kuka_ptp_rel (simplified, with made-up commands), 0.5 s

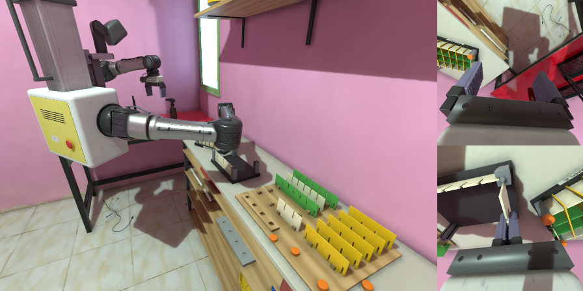R joints 76 71 -77 106 86 -91 69, 475 -423 116, 0 0 -100, 58 81 0, 2. L joints 113 19 -87 99 113 -97 82, 449 12 336, 0 0 -100, 0 100 0, 94. Torso joints 218. Base. Camera -442 -883 557, 80 44 -41, 48 -88 -1

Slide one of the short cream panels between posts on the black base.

R: PTP_REL {A1 -1.25, A2 -0.08, A3 -0.40, A4 -0.14, A5 -0.82, A6 1.42, A7 -0.03}
R: GRIP(0.5)
